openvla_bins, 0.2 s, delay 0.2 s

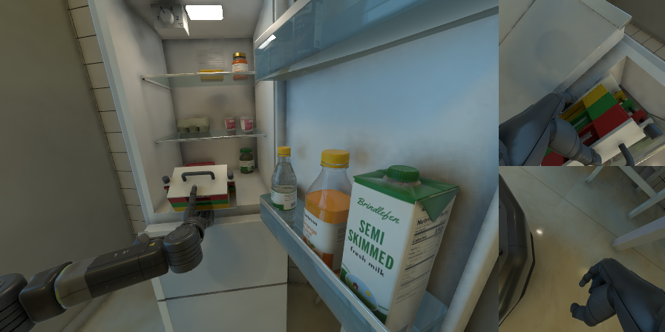R 402 1023 168, -9 99 -11, 31 13 94, 20, tips 15 23 124, 15 71 125, 6 43 74, -10 40 66, -22 39 59. L -171 108 586, -6 -72 69, 4 -70 -72, 96, tips 17 4 125, 20 -112 121, 4 -107 125, -12 -107 121, -28 -104 102. Base. Head 19 9. Camera 1314, -5 -95 -30

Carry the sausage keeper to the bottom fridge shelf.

128 128 128 128 128 128 52 128 128 128 128 128 128 128 128 128 128 128 128 128 128 128 128 129 133 112 129 127 220 128 128 128 128 128 128 128 128 128 128 128 128 128 127 126 128 128 128 128 128
